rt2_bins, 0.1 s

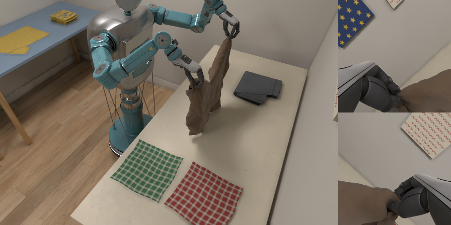R 612 -284 1212, 17 0 -98, 98 1 17, 0, tips 16 53 121, 21 70 125, 4 66 124. L 609 186 1212, 17 0 -99, -99 0 -17, 0, tips 13 -37 125, 21 -46 124, 6 -50 125. Base. Camera 927 -1041 1852, -35 61 -71, 87 50 0

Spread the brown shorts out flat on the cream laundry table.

0 128 128 128 128 128 128 255 128 128 128 128 128 128 128 128 128 128 128 128 128 128 128 255 128 128 128 128 128 128 128 128 128 137 131 128
